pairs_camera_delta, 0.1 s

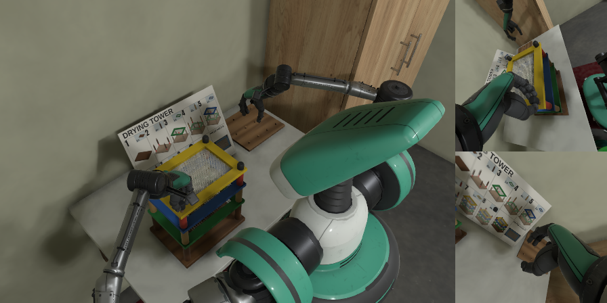R 87 -129 1353, 1 73 69, -71 -48 51, 46, tips 15 16 125, 24 77 125, 6 77 125, -10 41 66, -22 39 60. L -124 139 1021, -2 70 71, -40 65 -65, 14, tips 14 -31 124, 24 -60 125, 6 -60 125, -10 -43 56, -22 -42 51. Base. Camera 1139, 2 -70 -71

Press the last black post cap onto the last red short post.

R: position x=+0 y=+0 z=+0 grip=+1 thumb thumb_x=+0 thumb_y=-1 thumb_z=-1 index index_x=+0 index_y=+0 index_z=+0 middle middle_x=+0 middle_y=+0 middle_z=+0 ring ring_x=+0 ring_y=+0 ring_z=+0 little little_x=+0 little_y=-1 little_z=+0 | L: position x=+0 y=+6 z=+6 rotation rx=+0.1 ry=+0.0 rz=+0.0 grip=-14 thumb thumb_x=+1 thumb_y=-10 thumb_z=-3 index index_x=-1 index_y=+7 index_z=-2 middle middle_x=+0 middle_y=+3 middle_z=-1 ring ring_x=+0 ring_y=+0 ring_z=+0 little little_x=+0 little_y=+0 little_z=+0 | base forward=+0 left=+0 turn_left=+0.0
